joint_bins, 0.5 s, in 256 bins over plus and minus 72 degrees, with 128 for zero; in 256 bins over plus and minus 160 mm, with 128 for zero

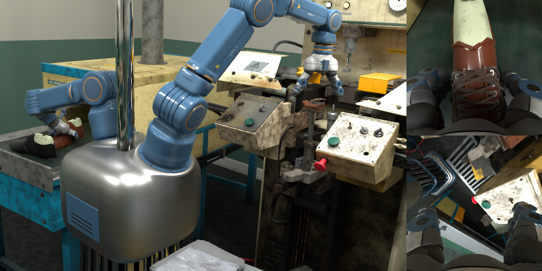R joints -7 26 -23 74 -10 78 30, 503 -336 1144, -1 0 -100, 75 -67 0, 115, tips 0 -72 116, 15 70 117, -15 70 117. L joints 106 86 85 48 123 -39 -147, 247 811 772, 65 27 -71, 38 -92 0, 84, tips 0 54 116, 15 -53 117, -15 -53 117. Torso joints 187. Camera -756 -957 1374, 72 63 -29, 67 -74 4

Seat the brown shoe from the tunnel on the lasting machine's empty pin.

128 128 128 128 128 128 128 255 128 128 128 128 128 128 128 128 128 128 128 128 128 128 128 128 147 128 122 128 128 135 128 128 133 128 128
